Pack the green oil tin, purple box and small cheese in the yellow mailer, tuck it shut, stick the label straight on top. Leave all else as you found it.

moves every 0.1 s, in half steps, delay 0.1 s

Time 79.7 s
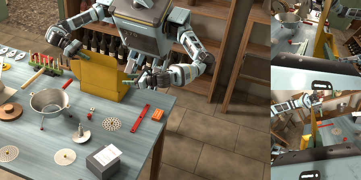C539 R453750617588531464462500407002e398759709 L501766593412531536538500593051e611752619

L481500533
L478500530
L475500528e495494497
L474500525e490492495
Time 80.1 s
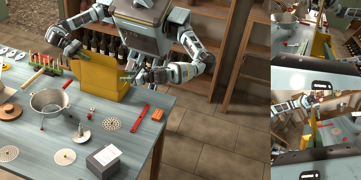C539 R453750617588531464462500408002e398759709 L497766600412531537538500592052e612753620

L472500519
L473500514
L474500510
L478500509500500500493
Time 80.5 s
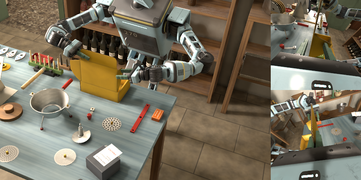C539 R453750617588531464462500408002e398759709 L492766603412531536538500592052e609752619

L480500508
L481500508500500500488
L483500505
L485500500500500500487
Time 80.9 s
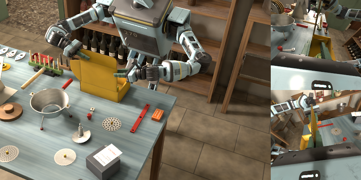C539 R453750617588531463461500408002e398759710 L488766605412531537539500592033e606752618

L489500493
R499502498500502500513 L492500494500500500490
L493500492500498500490
L495500491500500500487
